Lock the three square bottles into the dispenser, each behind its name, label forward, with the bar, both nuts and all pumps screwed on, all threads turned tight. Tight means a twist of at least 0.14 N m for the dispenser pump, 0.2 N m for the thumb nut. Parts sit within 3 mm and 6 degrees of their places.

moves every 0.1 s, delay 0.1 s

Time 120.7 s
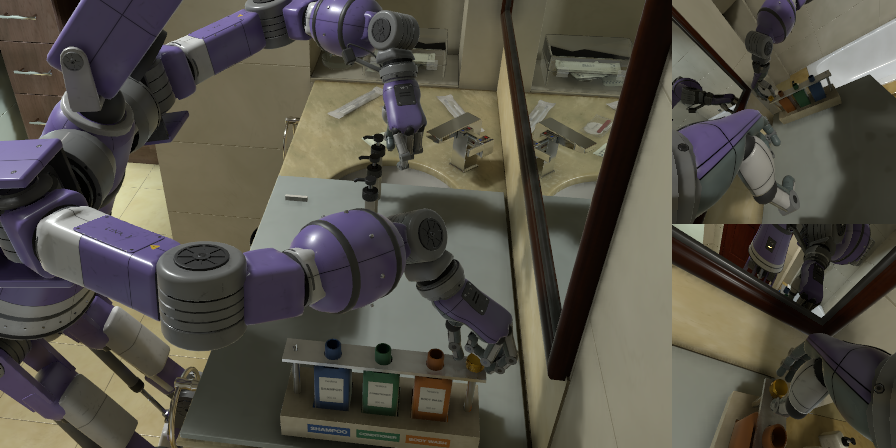C537 R550685416500600500597500476035t514521624i524571625m506570625r490541560e463626381 L526661510499600501479499598032t516485609i516421609m506456574r490460566e468623580

R500500500500454500500r500499505
R500501499501456500500t501501500r500500503
R500500499501459500500
R501500500501459500500i500499500
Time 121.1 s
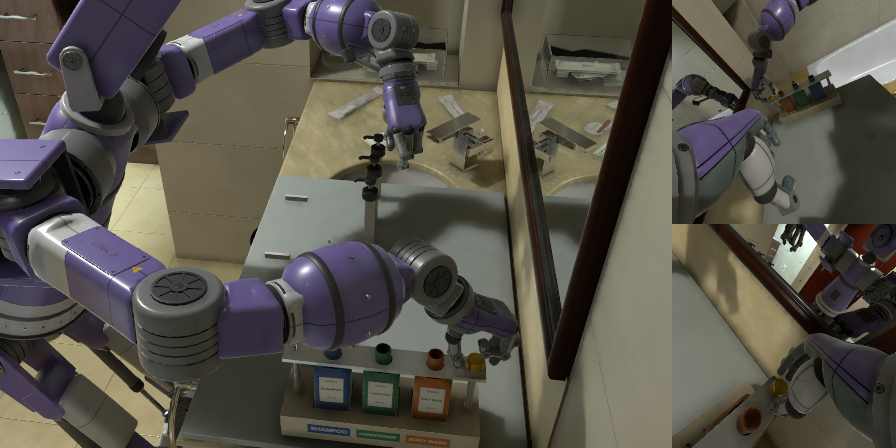C537 R550685416500600499592500539034t515522624i524572626m506571625r490540565e460631377 L526662510499600501479499598032t516485609i516421609m506456574r490460566e468623580

R501500500500459500500r500500501
R500501500500457500500
R500501500500460500500
R500501501501477500500
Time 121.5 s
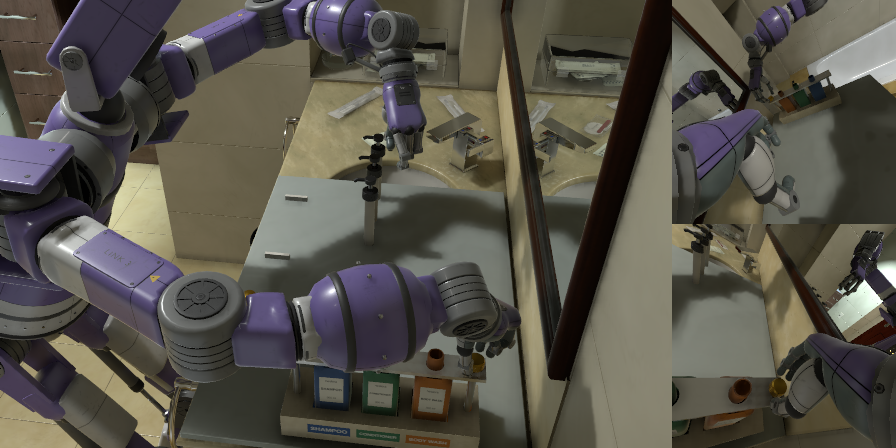C537 R550685415500600500554500584034t515522624i524571625m506571625r490540566e467637386 L526662510500600501479499598032t516485609i516421609m506456574r490460566e468623580

hold
hold
R500500500499500500500
R500500500t500503500i500496500m500497501
